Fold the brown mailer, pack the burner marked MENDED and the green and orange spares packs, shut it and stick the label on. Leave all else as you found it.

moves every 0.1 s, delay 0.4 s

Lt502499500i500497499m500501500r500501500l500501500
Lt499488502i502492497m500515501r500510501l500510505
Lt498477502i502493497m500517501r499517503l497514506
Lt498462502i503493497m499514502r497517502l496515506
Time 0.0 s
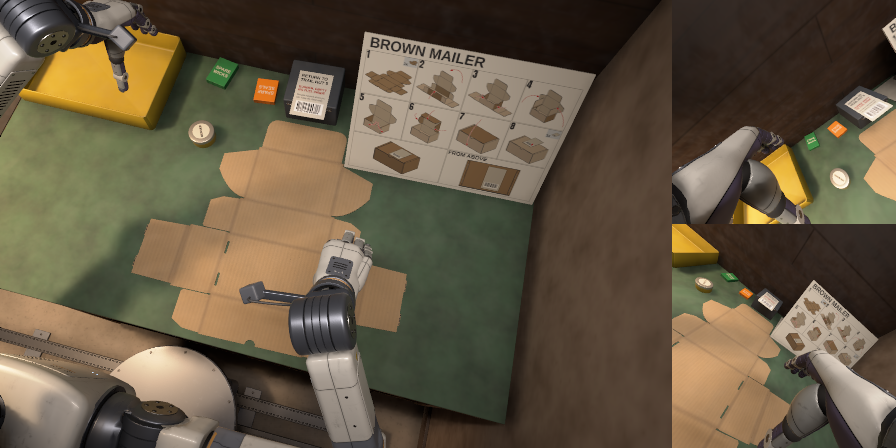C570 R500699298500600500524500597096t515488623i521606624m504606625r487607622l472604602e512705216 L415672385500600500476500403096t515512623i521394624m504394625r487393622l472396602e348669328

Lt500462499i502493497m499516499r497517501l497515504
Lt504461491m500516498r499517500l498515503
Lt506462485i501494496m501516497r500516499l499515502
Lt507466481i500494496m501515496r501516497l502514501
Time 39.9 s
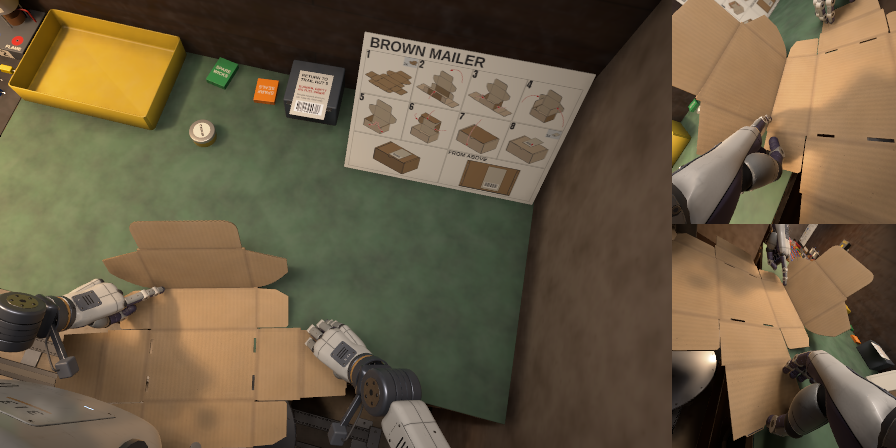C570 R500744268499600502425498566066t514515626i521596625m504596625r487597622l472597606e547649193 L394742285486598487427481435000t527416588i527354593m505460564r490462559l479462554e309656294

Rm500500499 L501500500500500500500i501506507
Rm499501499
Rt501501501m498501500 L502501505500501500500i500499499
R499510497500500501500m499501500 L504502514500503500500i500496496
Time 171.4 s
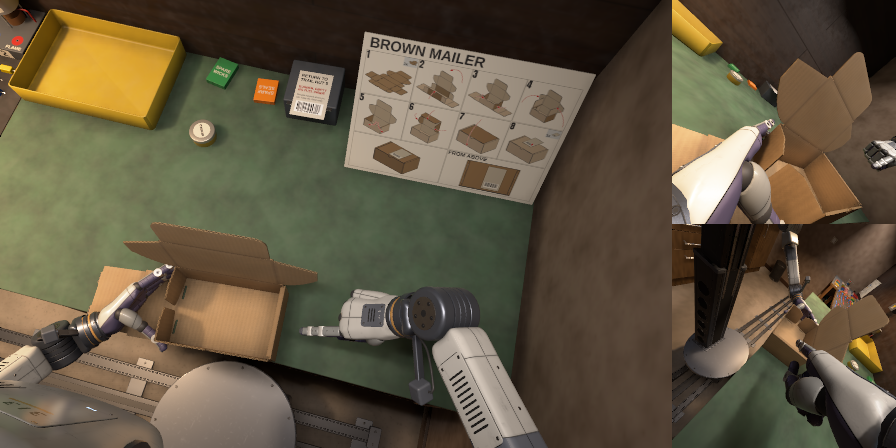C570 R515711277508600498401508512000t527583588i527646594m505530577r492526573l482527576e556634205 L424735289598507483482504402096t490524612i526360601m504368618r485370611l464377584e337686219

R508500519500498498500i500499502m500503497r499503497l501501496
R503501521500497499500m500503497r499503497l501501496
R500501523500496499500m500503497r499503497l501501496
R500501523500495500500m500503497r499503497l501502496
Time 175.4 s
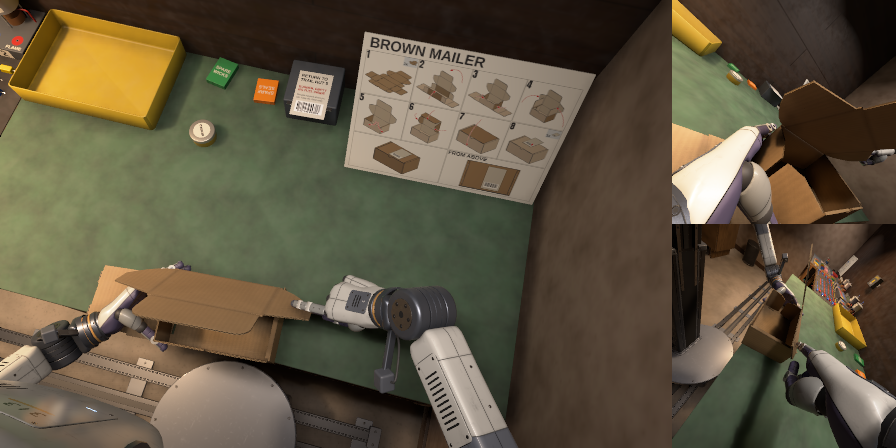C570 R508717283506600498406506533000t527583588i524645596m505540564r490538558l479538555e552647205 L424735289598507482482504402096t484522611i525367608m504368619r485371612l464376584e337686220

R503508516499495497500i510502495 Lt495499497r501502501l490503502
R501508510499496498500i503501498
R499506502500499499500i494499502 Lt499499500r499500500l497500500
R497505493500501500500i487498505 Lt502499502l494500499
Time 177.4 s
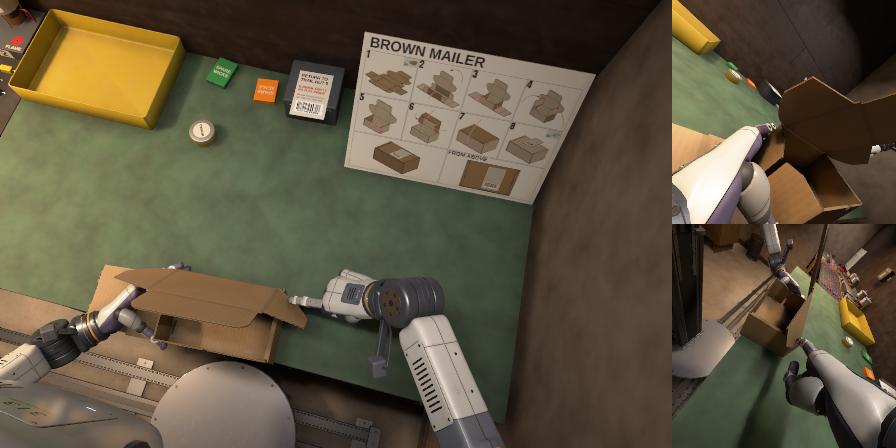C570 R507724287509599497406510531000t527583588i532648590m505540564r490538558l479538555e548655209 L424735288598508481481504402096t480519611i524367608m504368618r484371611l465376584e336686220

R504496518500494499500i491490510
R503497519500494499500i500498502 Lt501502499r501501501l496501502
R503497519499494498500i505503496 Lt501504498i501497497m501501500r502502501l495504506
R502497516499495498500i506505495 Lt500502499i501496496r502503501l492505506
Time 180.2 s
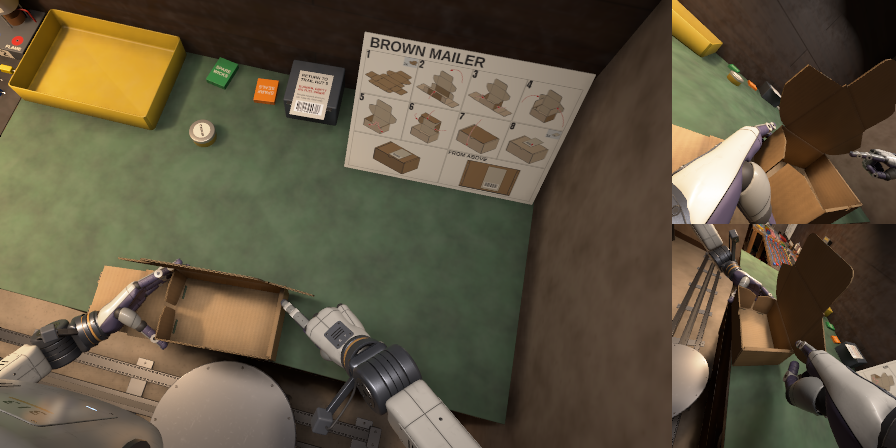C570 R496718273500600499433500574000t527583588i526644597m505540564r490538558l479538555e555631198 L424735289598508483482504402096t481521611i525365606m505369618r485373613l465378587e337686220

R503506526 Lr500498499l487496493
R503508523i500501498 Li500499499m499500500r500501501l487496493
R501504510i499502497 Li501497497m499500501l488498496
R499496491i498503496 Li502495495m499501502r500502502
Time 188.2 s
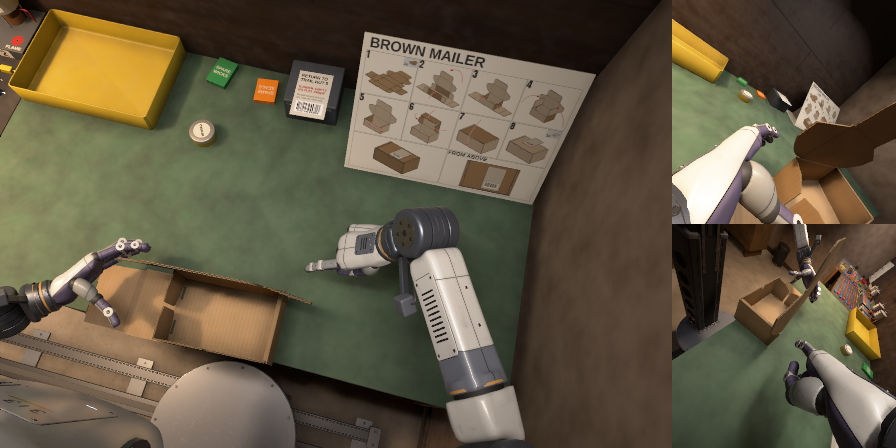C570 R514713304517599498402517512000t527583588i527643597m505540564r490538558l479538555e548656227 L406724301596521479479500402096t515526615i521382616m504382618r488381614l472386595e315676228

L526463493508499510500t500492504i500511500m500513500r500512500l500509504
L526463493507499510500t500491504i500512500m500512500r500512500l501509504e480468571
L524465494507498511500t500489503i500512500m500512500r500512500l501508503e492474567
L521470493506499512500t500490502i500506500m500505500r500510500l500509502e503484554
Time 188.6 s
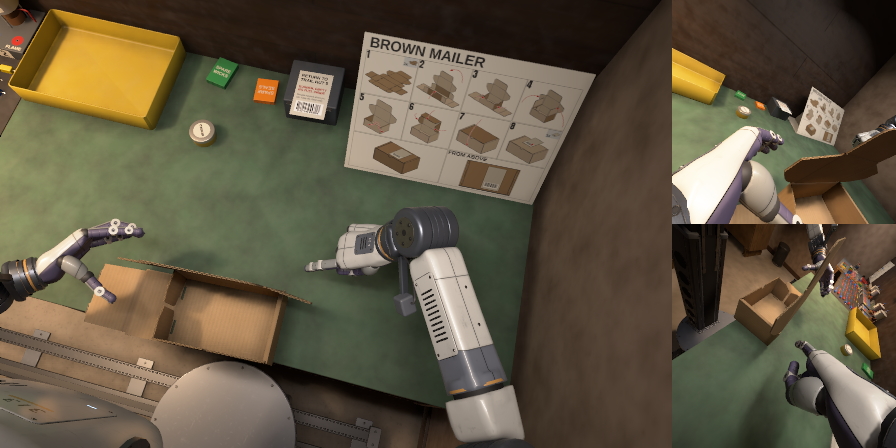C570 R514713304517599498402517512000t527583588i527643597m505540564r490538558l479538555e548656227 L408711306593532482480503402096t515519619i521397625m504397625r488395621l472398604e304669238

L513482495504500508500t500490501i500505500m500505500r500505500e505494530
R500500499500499500500 L505494497t500487500i500503500r500503500e503499511
Lt500489500i500503500e500500501
Lt500489500
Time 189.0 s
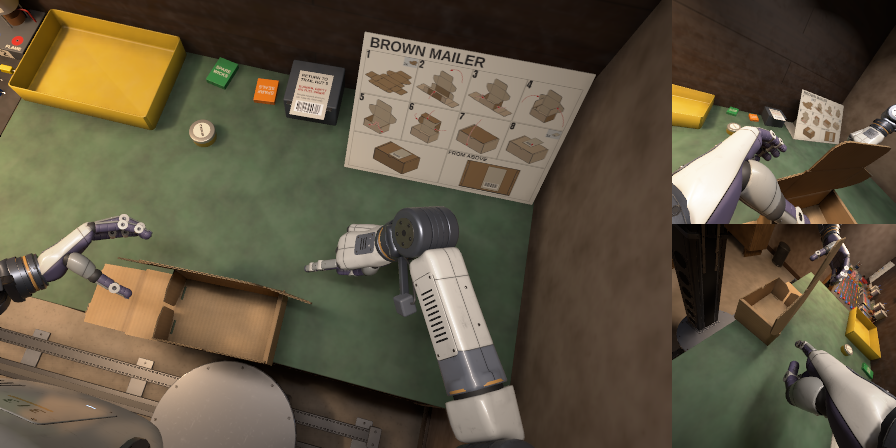C570 R514713304517599498402517512000t527583588i527643597m505540564r490538558l479538555e548656227 L419695304587548488481510402082t515510624i521412625m504412625r488411622l473409609e295656264

Lt500493500i500506500m500503500r500501500
R500500499 L501501500i500506500m500506500r500506500l500505500
R499500490 L506503499t500489500i500512500m500512500r500512500l500511500
R499501483500499501500 L511507498t500489500i500505500m500511500r500512500l500511500
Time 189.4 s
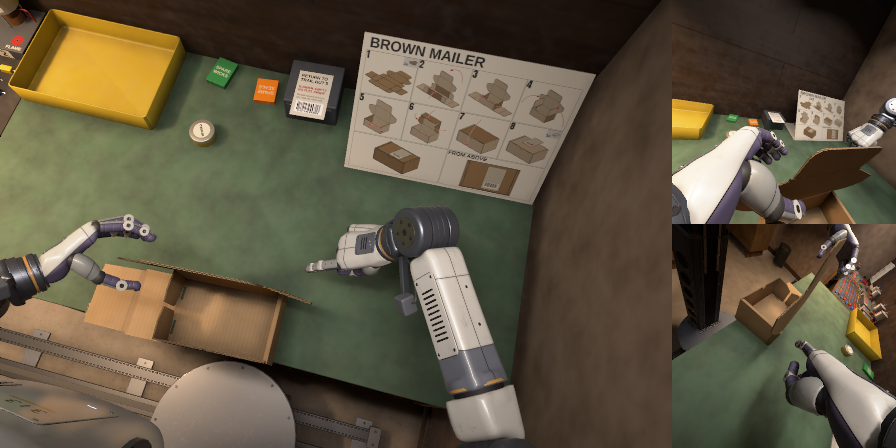C570 R514713304517599498402517511000t527583588i527643597m505540564r490538558l479538555e548657228 L422691302583554490480512403063t515495625i521417625m504417625r488416622l472415609e297655272

R499500487500498501500 L513508498t500489500i500505500m500505500r500505500l500503500
R500500495 L514509497t500497500i500503500m500503500r500503500l500503500
L514509498t500499500i500502500
L513509499501500500500t501491498i500506499m500504499
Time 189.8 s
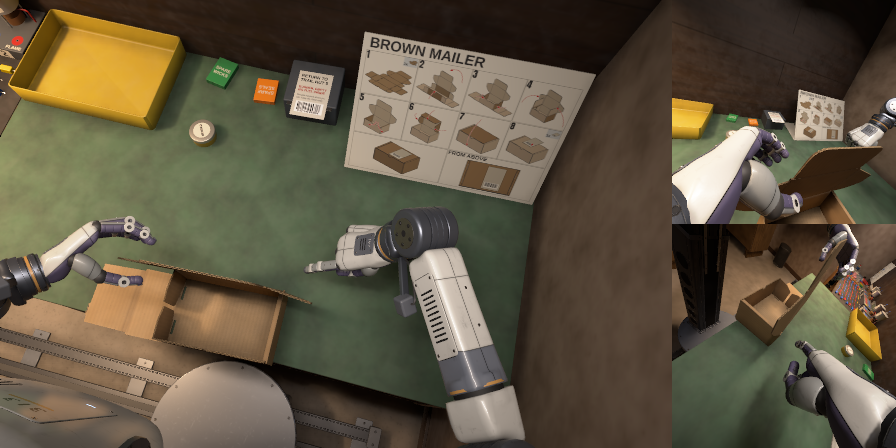C570 R514713303517599498402517511000t527583588i527643597m505540564r490538558l479538555e549656226 L423692302583554490480512403048t515486625i521424625m504423625r488422622l472421610e297656272

L513509499t500499500i500501500m499500500
L512508497t500499500
L508504498t500503501
Lt500501500
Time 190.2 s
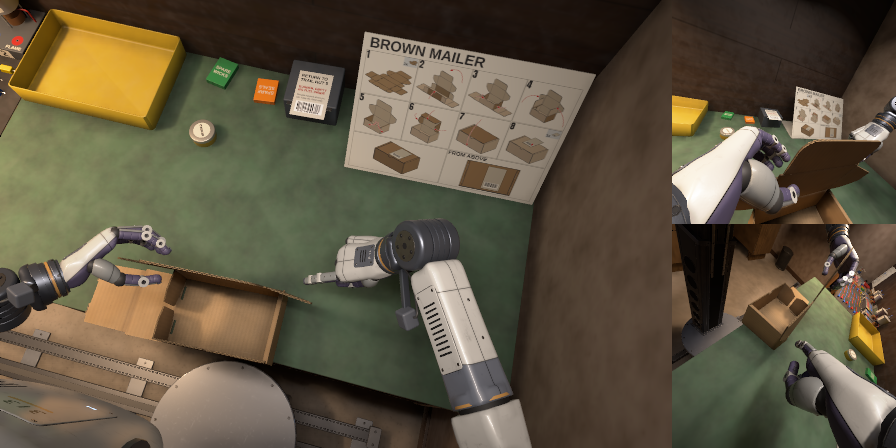C570 R514714299516599499402516509000t527583588i527643597m505540564r490538558l479538555e550654223 L429695301584554490480512403033t515478625i521430625m504430625r488429622l472427610e302663273

hold
hold
hold
hold
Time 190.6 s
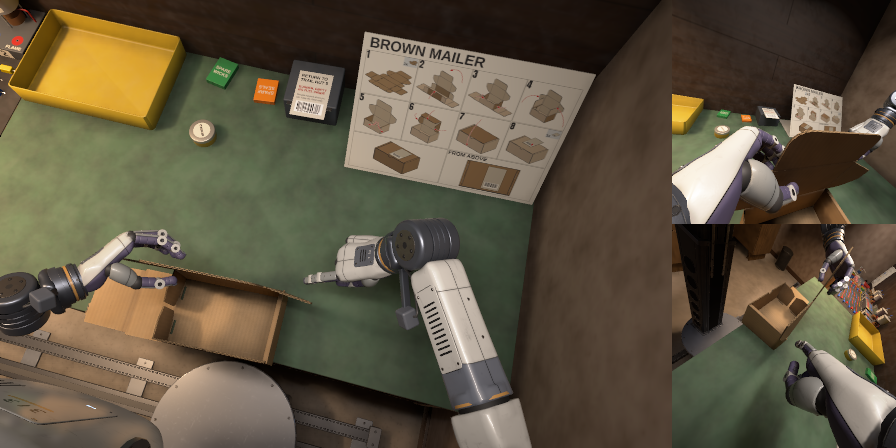C570 R514714299516599498402516509000t527583588i527643597m505540564r490538558l479538555e550654224 L434699301583554490480513403029t515475624i521431625m504430625r488430622l472428610e307668273

L500500499
hold
hold
hold
Lt500495500i500505500m500505500r500505500l500505500
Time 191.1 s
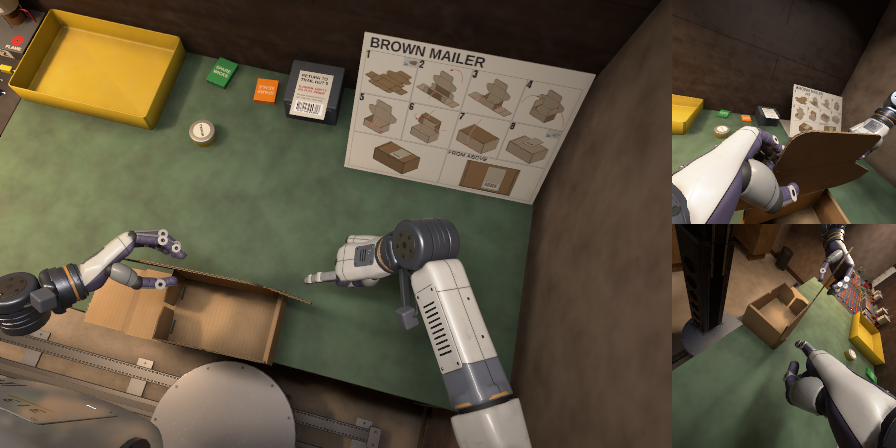C570 R514714299516599498402516510000t527583588i527643597m505540564r490538558l479538555e550655224 L433699301583554490480513403030t515475624i521431625m503430625r488430622l472428610e307668273

hold
Li500505500m501505500r500505500l500505500
Lt500496500i500505500m501505500r500505500l500506500
Lt500496500i500505500m500505500r500505500l500506500
Li500505500m500505500r500505500l500506500
Lt500496500i500505500m500505500r500505500l500506500
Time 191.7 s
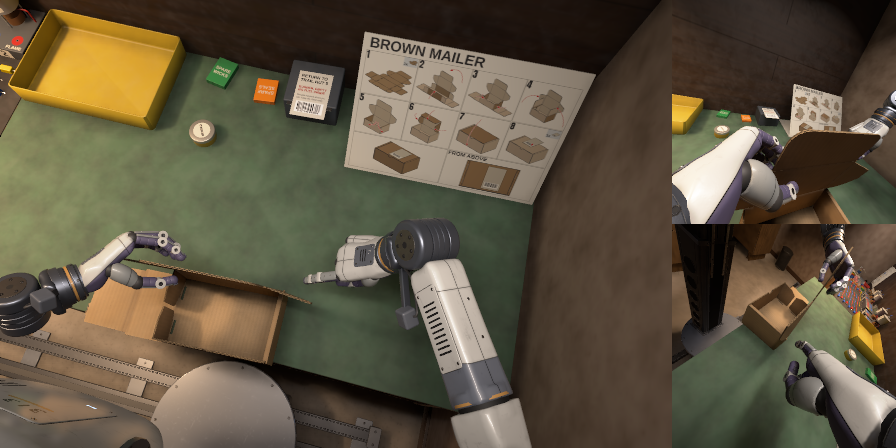C570 R514714299516599498402516509000t527583588i527643597m505540564r490538558l479538555e550655224 L433699301583554490480513403023t515472624i521435625m503434625r488433622l472431610e307668273

Lt500496500i500505500m500505500r500505500l500506500
Lt500496500i500506500m500505500r500505500l500506500
Lt500496500i500506500m500505500r500505500l500505500
Lt499496500i500505500m500505500r500505500
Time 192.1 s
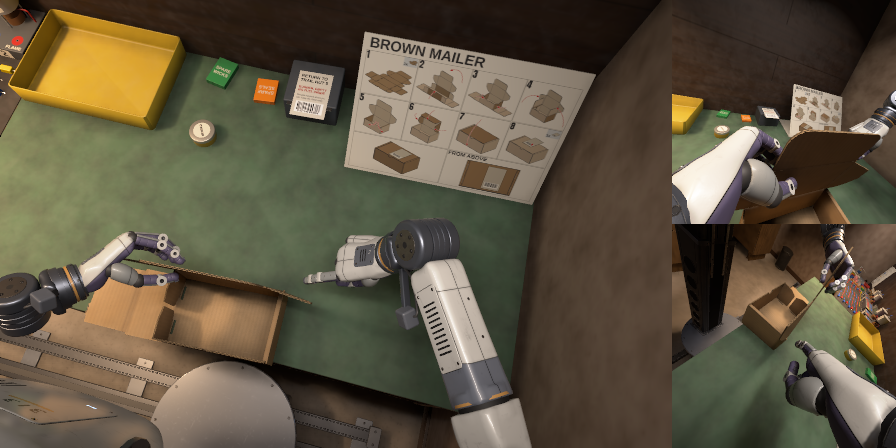C570 R514714299516599498402516510000t527583588i527643597m505540564r490538558l479538555e550655224 L433699301583554490480513403013t515468624i521440625m504440625r488439622l472438610e307668273

Lt499495500i500502500
Lt500493498i499505498m500502499r500507500l500505499
L500500500t502480492i499511495m500504497r500503498
Lt504469484i499516492m501507495r501506497
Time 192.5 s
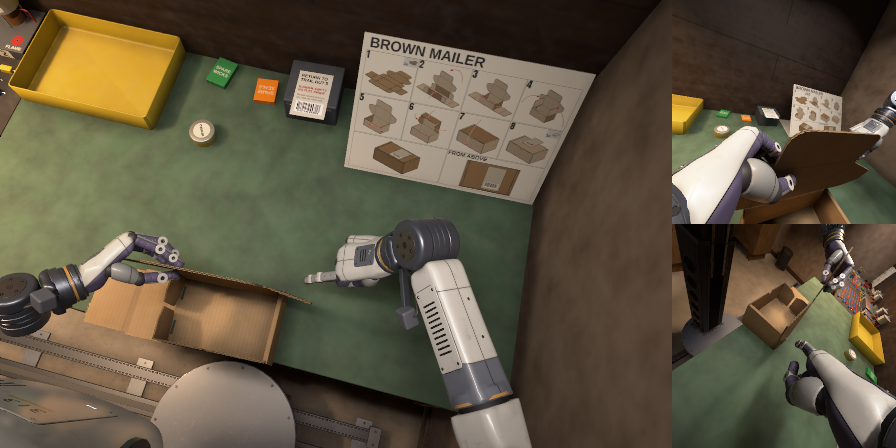C570 R514714299516599498402516510000t527583588i527643597m505540564r490538558l479538555e550655224 L433699301583554490480513403002t516463624i521446626m504446626r488445622l472445610e307668273

Lt505465482i499515493r501506497l501501500
Lt505464482i499517492m500508497r501504498l501501500
Lm500507497
hold
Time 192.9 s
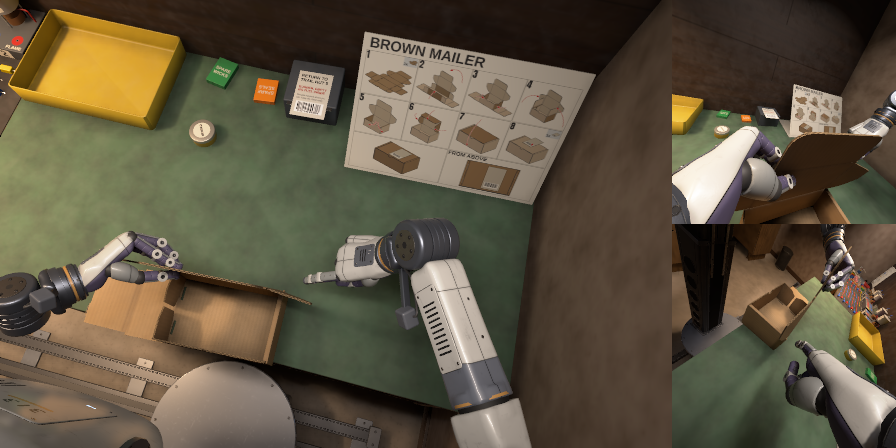C570 R514714299516599498402516510000t527583588i527643597m505540564r490538558l479538555e550655224 L433698301583554490480513403000t515464625i521451625m504449625r487449623l472450609e307668273

hold
hold
L501501502497500500500
L501501505494500501500
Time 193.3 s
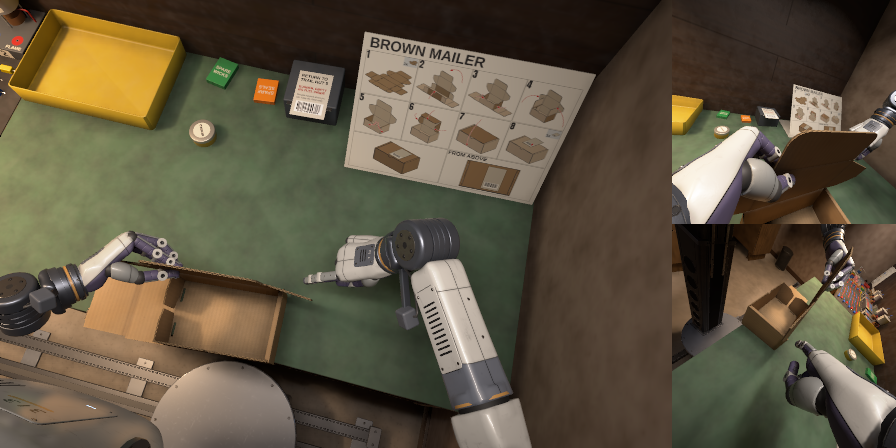C570 R514714299516599498402516510000t527583588i527643597m505540564r490538558l479538555e550655224 L433698301583554490480513403000t515462624i521450626m504449625r488450622l472450609e307668273

L501502507493500502500
R501500499500501500500 L502502508493500502500
R500500491500503501500 L502503508493500502500e503493518
R498501482500506502500 L502503507494499502500e502493518
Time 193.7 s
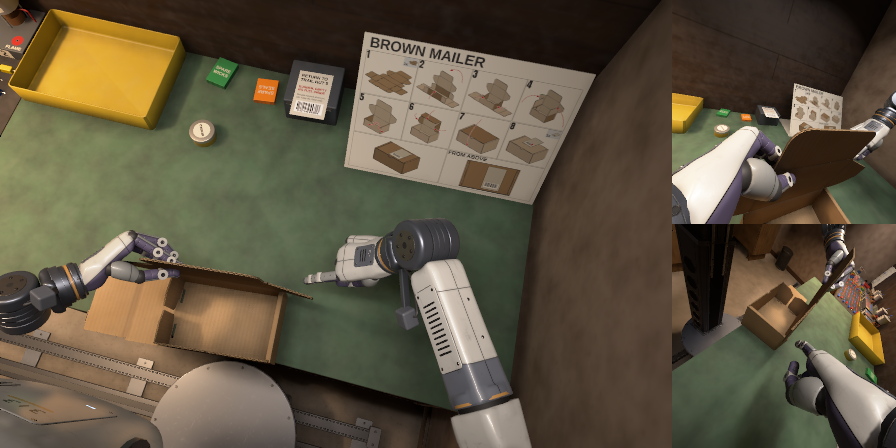C570 R514713299516599499402516510000t527583588i527643597m505540564r490538558l479538555e550655224 L434698301583554489480511403000t516462624i522450626m504449625r488450621l473451609e307667273

R497502478500507502500 L501503504496499501500e502495512
R496502477501508502500 Le501499504
R494502478501509502500
R492502479500509502500i502500500
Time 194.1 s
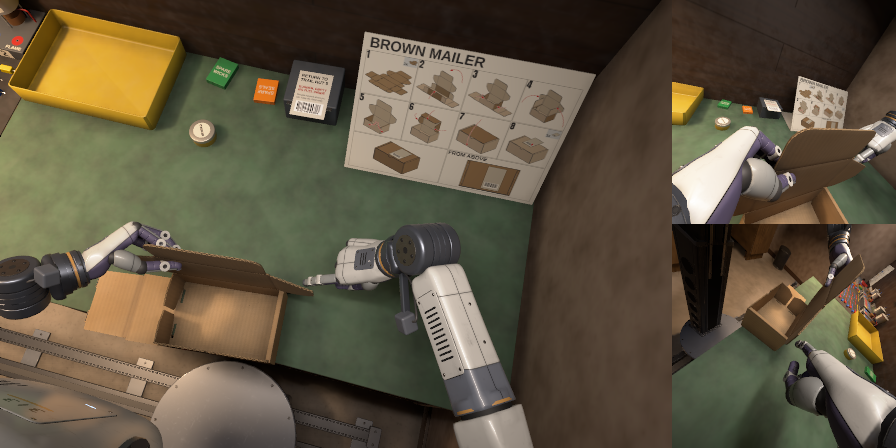C570 R513714297515599498402515513000t527583588i527643597m505540564r490538558l479538555e550653222 L434698304582554483480501402000t516461624i522450626m504449625r488450621l473451609e307665280

R489502480500508503500i504500500 L500503500
R487501481501508502500i505501500
R486501482501509502500i506501499
R484501483501509502500i504501498
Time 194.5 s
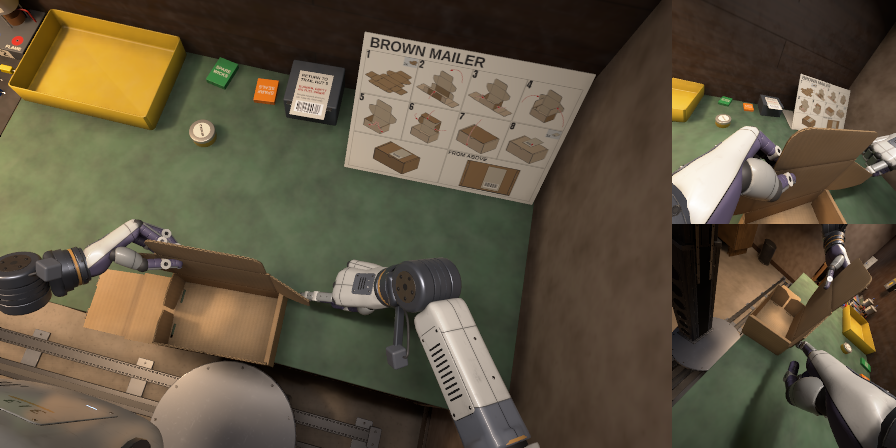C570 R511714287512599497404513525000t527583588i525643597m505540564r490538558l479538555e553646212 L434698305582554482480499402000t516462624i522450626m504449625r488450621l473450609e308663283

R482501485501509502500i501502498
R481502487501509502500i497502497 Lt503466482m500506497r500503499l500503499
R480502489501510502500i494502497
R481502490501509502500i494501498
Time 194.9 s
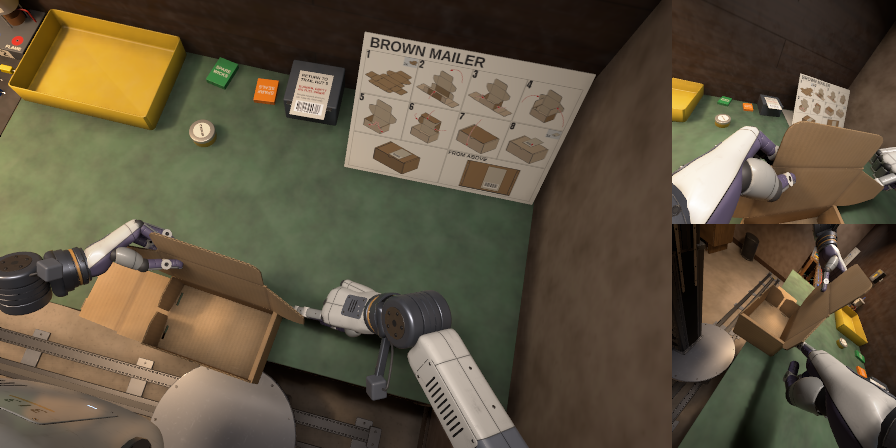C570 R506715279509600497408509538000t527583588i530643597m505540564r490538558l479538555e555638205 L434699305582554482480499402000t516461624i522449626m504449625r488449621l473449610e308663283

R487500494501505502500i497501498
Ri503500500
R499500500500500500500i510500501
Ri512500501
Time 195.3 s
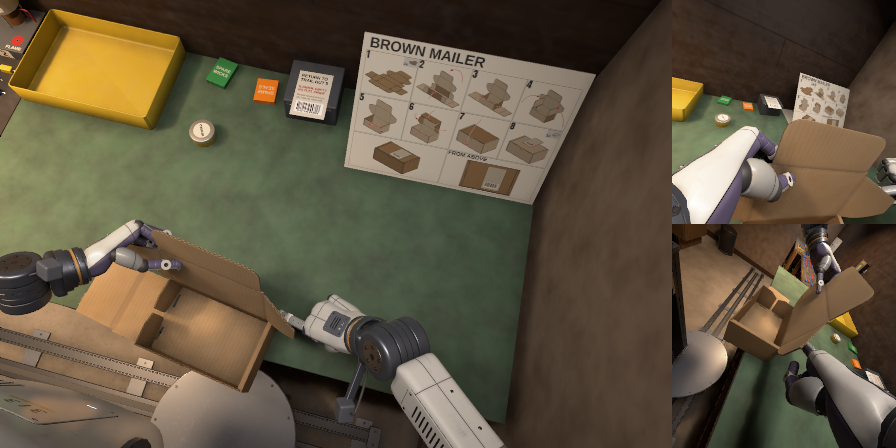C570 R498716274505600497414506551000t527583588i524644596m505540564r490538558l479538555e556632203 L434699305582554482479498402000t516461624i522449626m504449625r487449622l472449610e308663283

Ri512500500
Ri512500499
Ri509503495
Ri505504494 Li497519491m501505498r501504498l501505498
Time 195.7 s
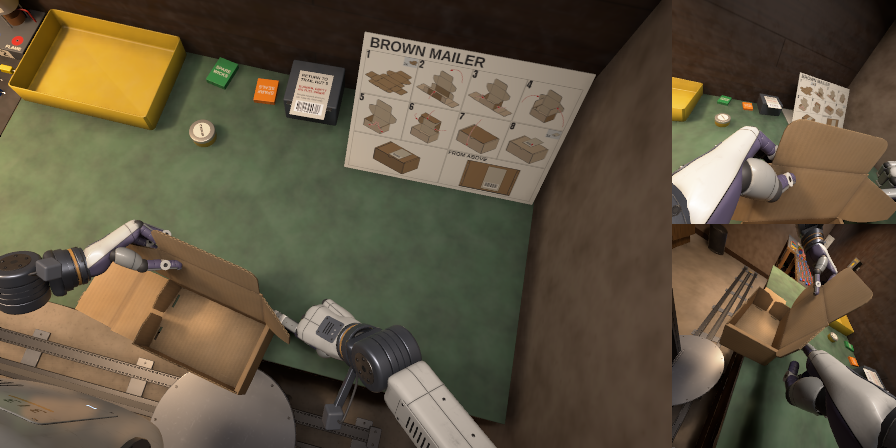C570 R496716273504600497416505554000t527583588i525644597m505540564r490538558l479538555e556631202 L434699304582554481479498402000t516462624i522449626m504449625r487450622l472449610e308663283

Ri499504494
R499500500i495505494e498505498
Ri492505494e496509493
Ri493504494e492515489
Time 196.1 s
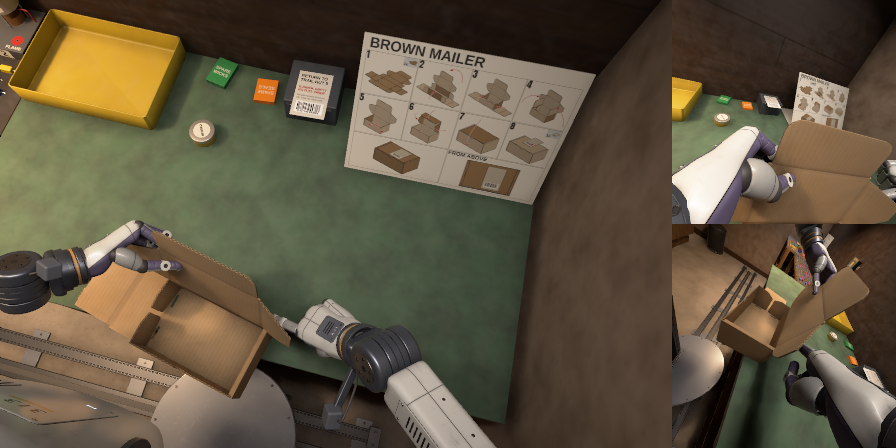C570 R496716273504600497416505555000t527583588i532643597m505540564r490538558l479538555e556631202 L434699304582554481478498402000t516462624i522450626m504450625r487450622l472448610e308663284

Ri498504494e489520485
Ri505502496e487523484
Ri512500499e484526483
Ri512498502e483526484
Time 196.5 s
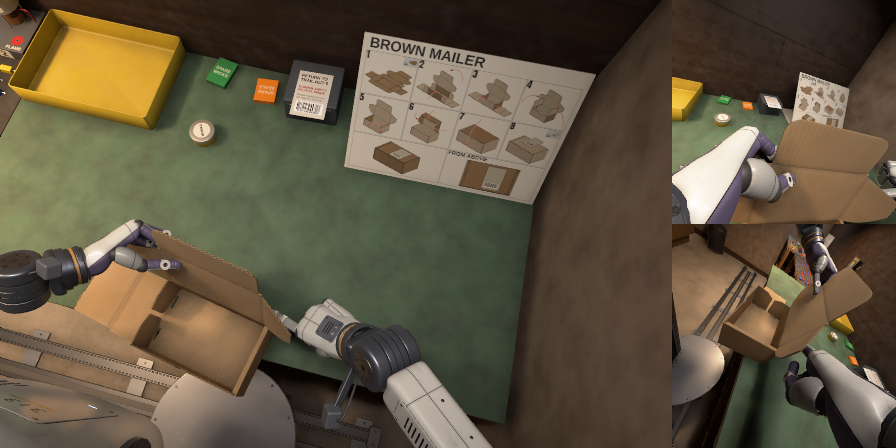C570 R496716273504600497416505554000t527583588i523646593m505540564r490538558l479538555e556633201 L434699305582554481479498402000t516462624i521449626m504450625r487450621l472449610e307663284

Ri511494507 L501501501
Ri510491510
Ri508491510 Lt502465483m500504498r501503499l503504498
Ri503493507
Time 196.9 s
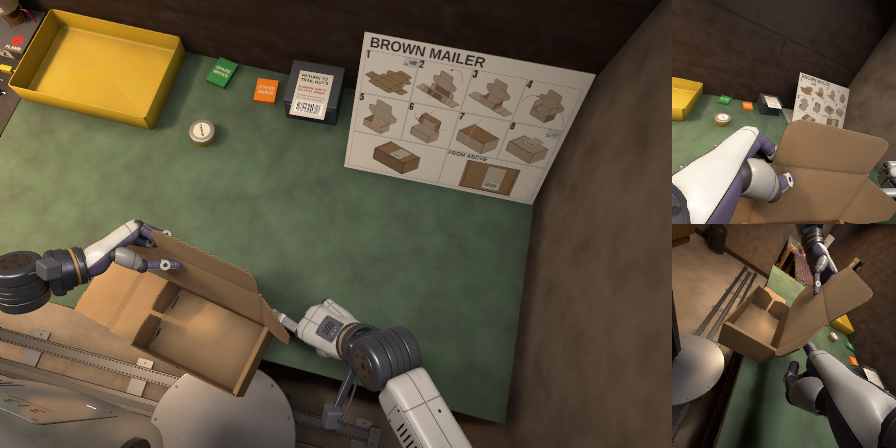C570 R496716273504600497416505554000t527583588i525647592m505540564r490538558l479538555e550642194 L434699304582554481479498402000t516462624i521449626m504450625r487450621l472449610e308663283

Ri498499501
Ri492505494 Ll501503499
R502501499500500500500i489505494
R511501496500503500500i489506492e501491492
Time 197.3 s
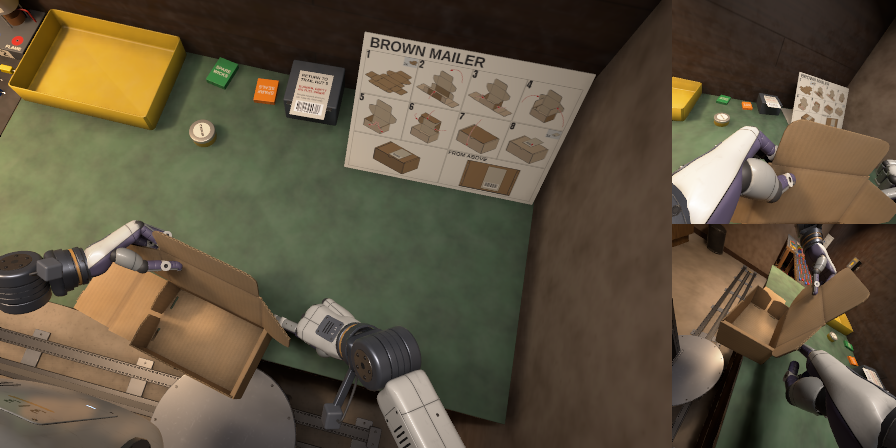C570 R496716273504600497416505555000t527583588i532638603m505540564r490538558l479538555e548646192 L434699304582554481478498402000t516462624i521449626m504450625r488450621l473449610e308663284

R519500493501507500500i495508490
R522501491501509501500i504509488
R521502491502511502500i513507492
R519503490503513502500i512502498
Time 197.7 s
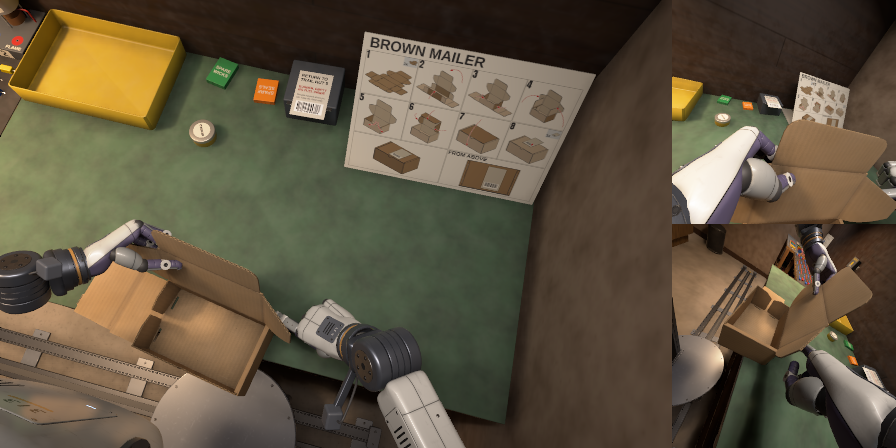C570 R496716273504600497417505555000t527583588i521640600m505540564r490538558l479538555e548646192 L434699305582554481479498402000t516461624i521449626m504450625r488450622l472449610e308663284

R516503488503515503500i511495507
R514503488504516503500i506491512e467512462
R512504490504517503500i499494508e461519463
R508504498504517502500i494498503e466520474 L501498502i498522489m500506497
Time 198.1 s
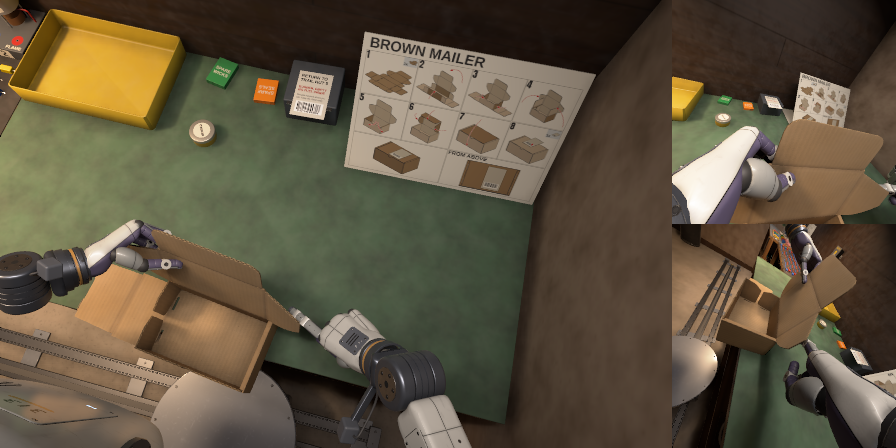C570 R505716269501600499426502567000t527583588i526650588m505540564r490538558l479538555e547639185 L434699305582554482480498402000t516461624i521448626m504449625r488450622l473450609e308663283

R502504508504516502500i494502498 L502496505e502496509
R496504520504515502500i497505495 L503497509500500500500e503493515
R491504528503515501500 L504499512e504492517
R489503531503515501500i500501499 L504500513e505491517
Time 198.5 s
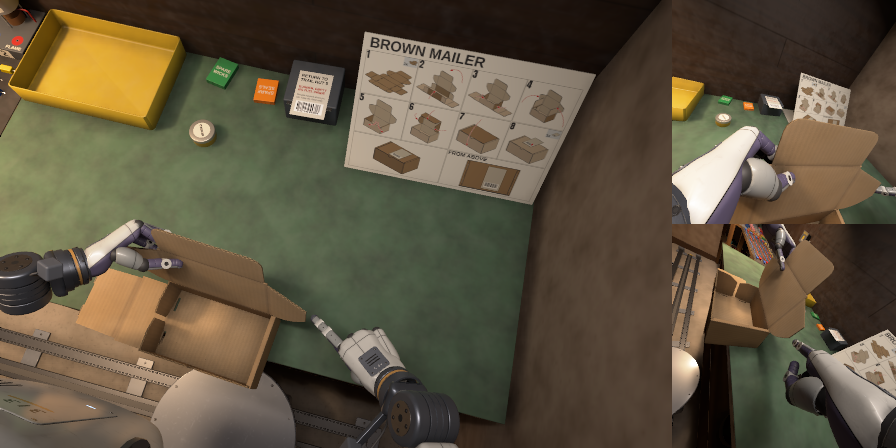C570 R511718265496600504444494583000t527583588i532642599m505540564r490538558l479538555e535643169 L434699305582554482480498402000t516460624i521448626m504449625r488450622l473450609e308663283

R490502527503513501500i499498502 L503499512e505491516
R494501516502508501500
L500500502
R500499500
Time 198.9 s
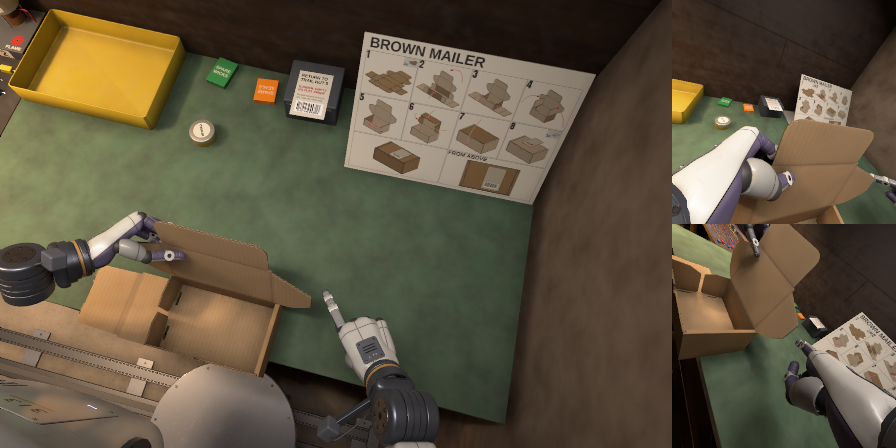C570 R508720274496599510464489593000t527583588i527645595m505540564r490538558l479538555e525654167 L435698309582554482480498402000t516460624i520448626m503449625r488450621l473451609e309661288

hold
R500500500 Lt502468483l499501500
hold
L500501499
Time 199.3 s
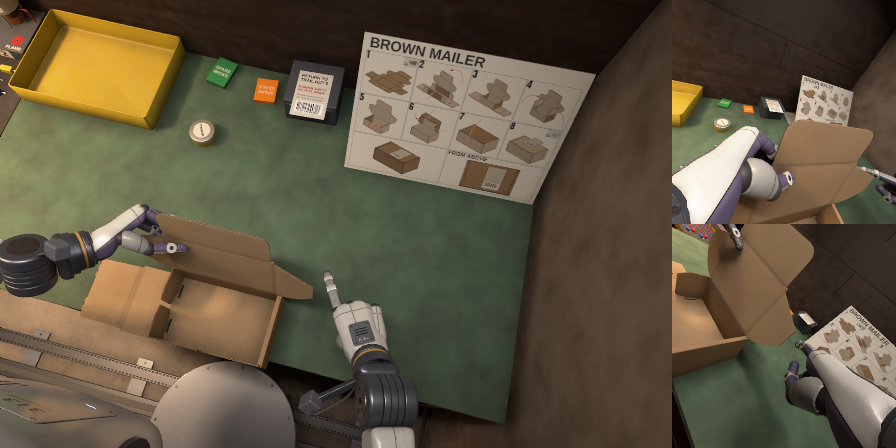C570 R506720280496599513474486596000t527583588i526643597m505540564r490538558l479538555e518665170 L436698311582554482480498402000t516460624i520448626m503449625r488450621l473451609e310659292

L500503498e501499502
L499503497e501498503
L499503496e500498502
R497500496 L499503494e499499500
R492499491500501500500 L498504493
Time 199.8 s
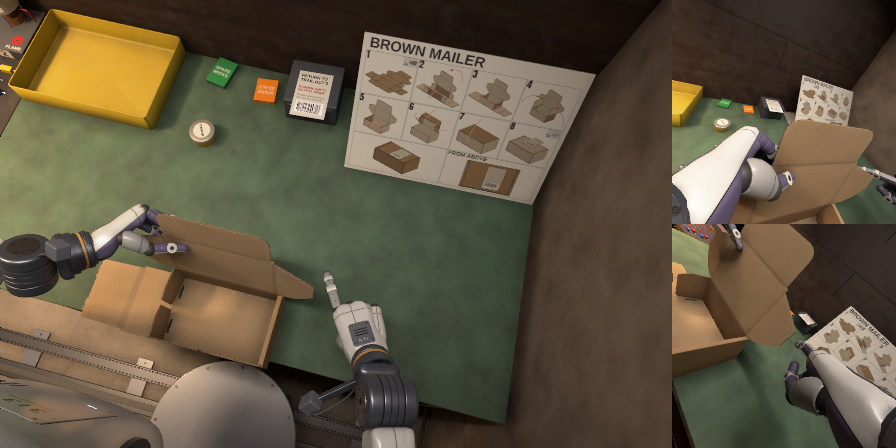C570 R506720280496599513474486596000t527583588i526643597m505540564r490537558l479538555e518665170 L436698311582554482480498402000t516460624i520448626m503449625r488450621l472452609e310659292

R489498487501502500500 L498505494
R488498486500503499500
R488498487500502500500 Lt501468483m501507497l501502499
R489499490 L500505499
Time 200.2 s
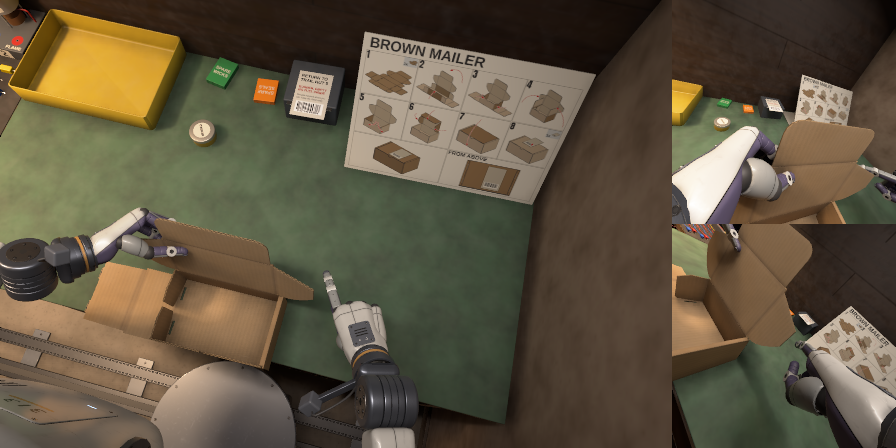C570 R506720280496599513474486596000t527583588i526643597m505540564r490538558l479538555e517664170 L436699310582554483480499402000t516460624i520448626m503449625r488450622l472451609e310658293

R490500491500500500500
R488500490i502501499
R486500489i504501499
R484500489i507501499
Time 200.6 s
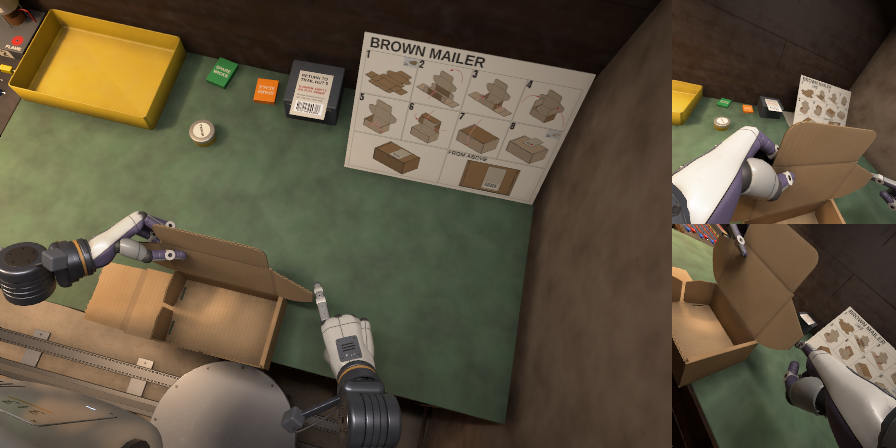C570 R501719274497599514477486596000t527583588i526643597m505540564r490537558l479538555e511663164 L435699308582554483480499402000t516460624i521448626m503449625r488450622l472451609e310658292

R482499490i509500500
R481499492499498499500i509500500
R482500493499494500500i506499501
R486502495500489500500i500499500
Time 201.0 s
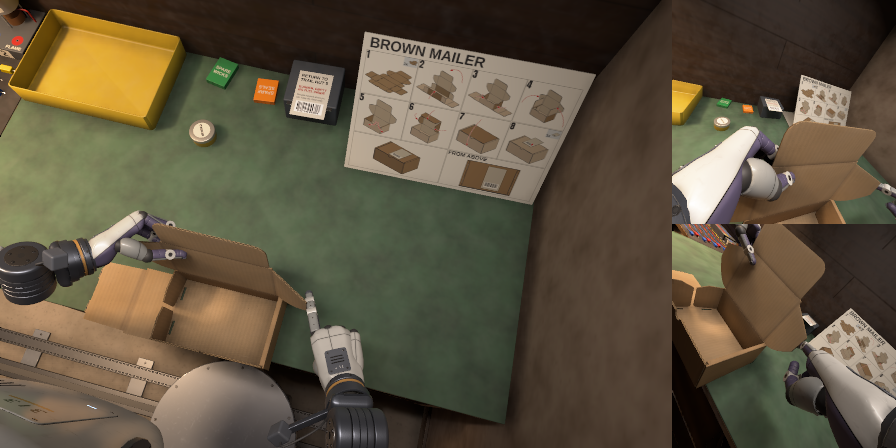C570 R497719269496599514478486596000t527583588i524644596m505540564r490537558l479538555e506661159 L435699309582554483480499402000t516460624i521448626m504449626r488450622l472451609e310658292

R489502498499485499500i495504495e530494508
R490501502498482499500i492505494e537497516 Lt500468483r500503499
R492500504498485499500i492505494
R496500503499492500500i497504494
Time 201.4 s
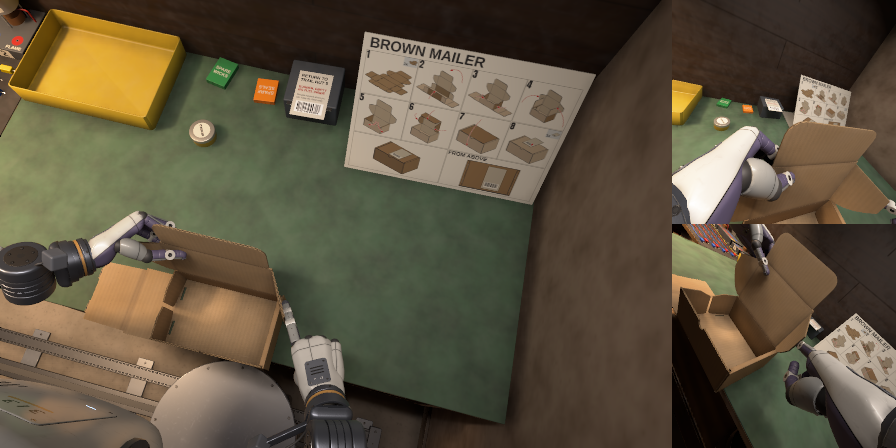C570 R489718266496599513475486596000t527583588i533644596m505540564r490538558l479538555e502659156 L435699308582554482480499402000t516460624i521448626m504449626r488450622l472451609e310658292

Ri504504494
Ri511501497
Ri512500499
Ri512500499
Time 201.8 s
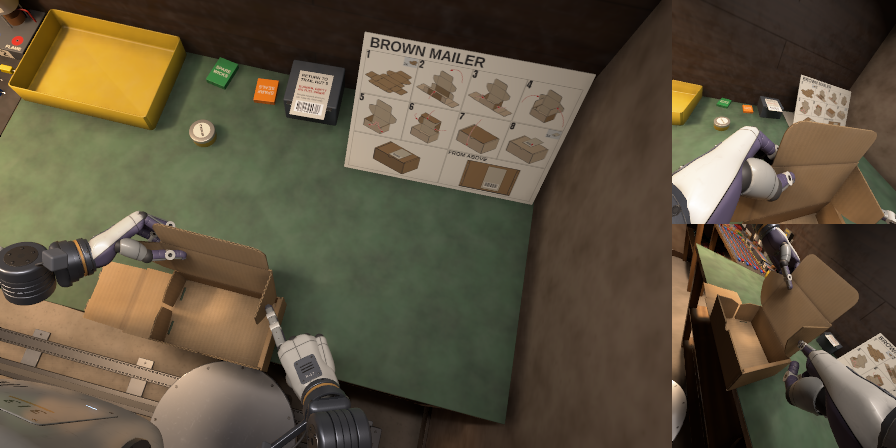C570 R485719265495599511454488588000t527583588i521647593m505540564r490538558l479538555e514657161 L435699309582554483480499402000t516460624i521448626m504449626r488450622l472451609e310658292

Ri511502495
Ri507503494
Ri499504494
Ri490504494
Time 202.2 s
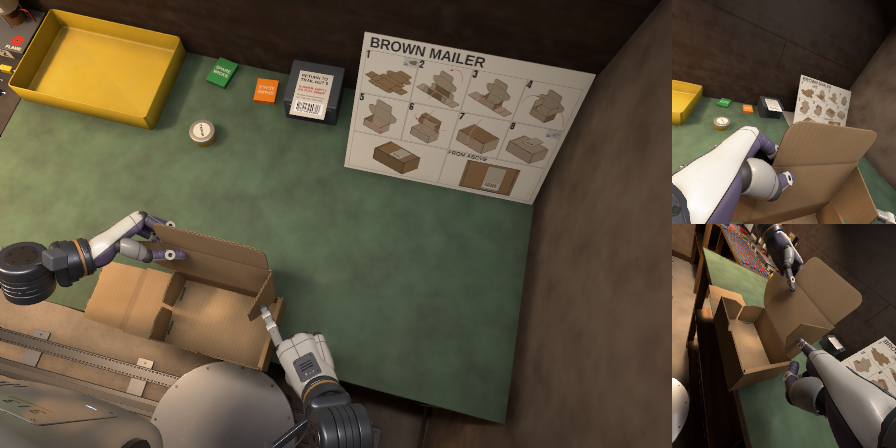C570 R485719266494599510453488587000t527583588i528647592m505540564r490537558l479538555e516657162 L435699308582554482480499402000t516460624i521448626m504449626r487450622l472451609e310658292

Ri488503495
Ri488501499 Lt499468483m501507496l502502499
Ri490500499
Ri496499501
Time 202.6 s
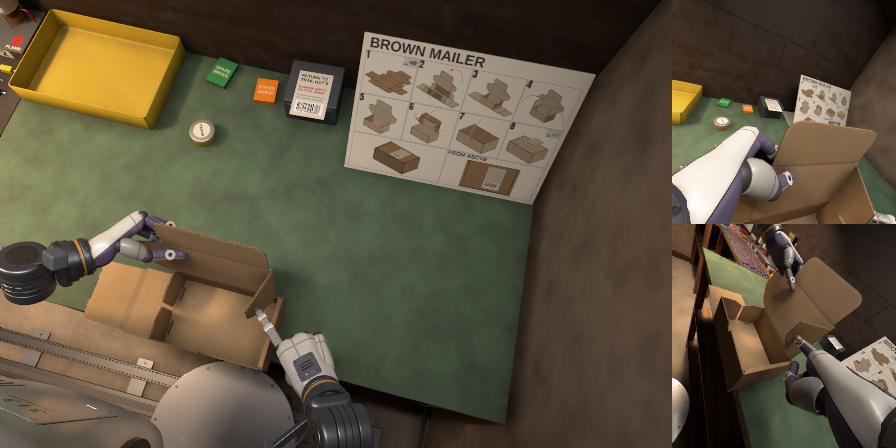C570 R485719266494599510453488587000t527583588i535648590m505540564r490537558l479538555e516657162 L435699309582554482480499402000t516460624i521448626m504449626r487450622l472451609e310658292

Ri504496506
Ri511491512
R497500502i511489514
R489499506499498499500i510488513
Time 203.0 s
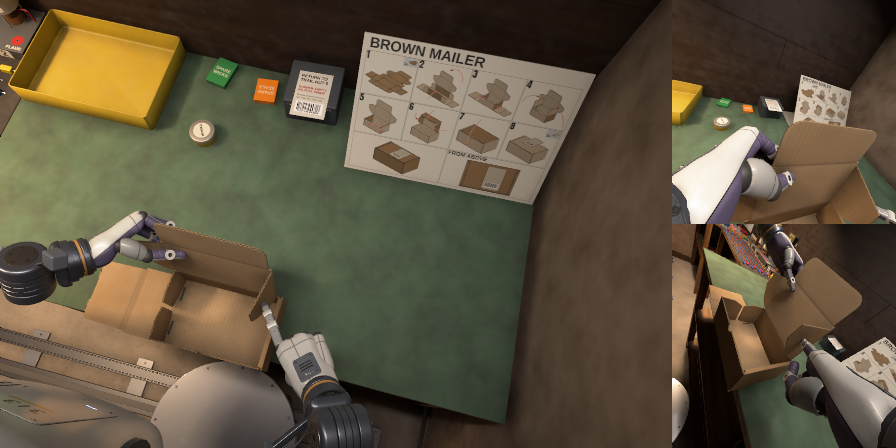C570 R485719266494599511453488587000t527583588i520650588m505540564r490537558l479538555e516657162 L435699309582554482480499402000t516460624i521448626m504449625r487450622l472451609e310658292

R483499511499497499500i511491507
R483500514i509501497
R485501514i502505495
R487501514499501500500i493510490 Lt498469483r501504498l500502499
